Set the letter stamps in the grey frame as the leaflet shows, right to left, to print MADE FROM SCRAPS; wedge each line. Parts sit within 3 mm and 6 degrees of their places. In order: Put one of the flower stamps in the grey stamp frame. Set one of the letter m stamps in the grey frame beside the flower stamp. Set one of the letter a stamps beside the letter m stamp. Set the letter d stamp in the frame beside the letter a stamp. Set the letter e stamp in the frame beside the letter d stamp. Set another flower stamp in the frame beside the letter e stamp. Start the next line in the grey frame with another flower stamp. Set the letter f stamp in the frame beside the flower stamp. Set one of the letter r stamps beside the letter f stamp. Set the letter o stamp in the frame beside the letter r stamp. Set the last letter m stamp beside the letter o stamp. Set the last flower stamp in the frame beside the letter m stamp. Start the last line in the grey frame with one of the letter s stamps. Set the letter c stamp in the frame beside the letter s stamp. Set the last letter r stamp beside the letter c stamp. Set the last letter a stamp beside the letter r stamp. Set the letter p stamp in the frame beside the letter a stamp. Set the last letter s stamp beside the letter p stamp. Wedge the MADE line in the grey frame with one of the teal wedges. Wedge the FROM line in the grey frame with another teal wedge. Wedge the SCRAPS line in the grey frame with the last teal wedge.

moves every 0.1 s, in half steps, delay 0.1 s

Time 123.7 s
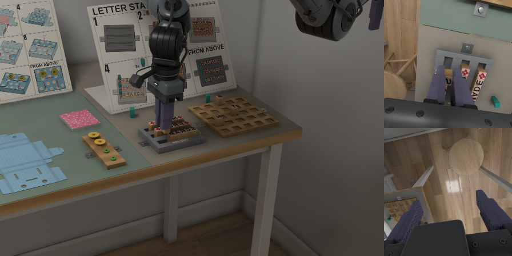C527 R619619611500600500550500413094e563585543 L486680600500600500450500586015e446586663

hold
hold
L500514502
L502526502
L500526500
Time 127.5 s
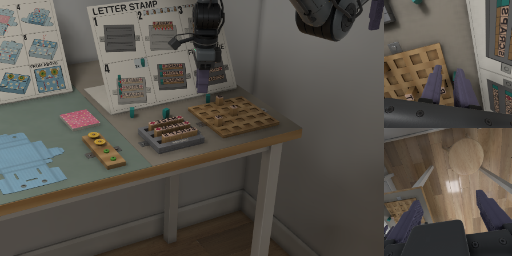C527 R619619611500600500550500413094e563585543 L512682664499600499492501600024e453569675

L507508515
L502502504500500500500
hold
L500500500
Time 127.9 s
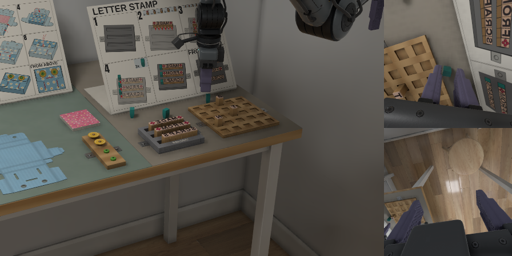C527 R619619611500600500550500413094e563585543 L514684668500600500496500600024e455570675

L498504500
L498516500
L500528500
L500530500
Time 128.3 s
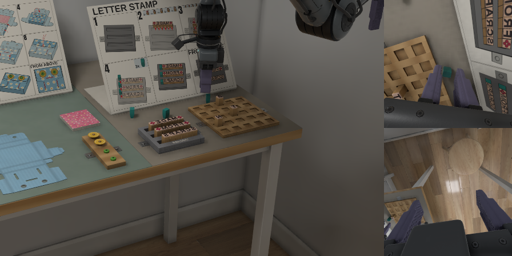C527 R619619611500600500550500413094e563585543 L514685668500600500496500600024e455570674

L500526500
L500514500
L500504500
hold
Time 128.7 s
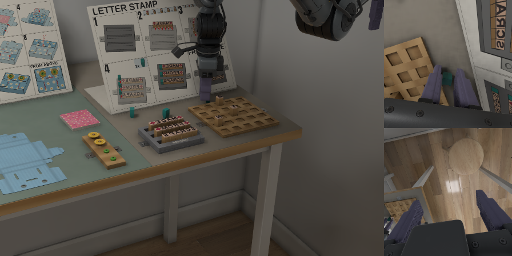C527 R619619611500600500550500413094e563585543 L514691668500600500496500600024e457573673

L500500500500500500484
L500500500
hold
hold
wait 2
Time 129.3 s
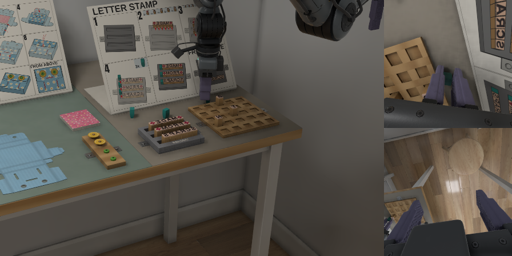C527 R619619611500600500550500413094e563585543 L514691668500600500496500600015e457573673

L500498500
L500486500
L500472500
L498458498500498500500
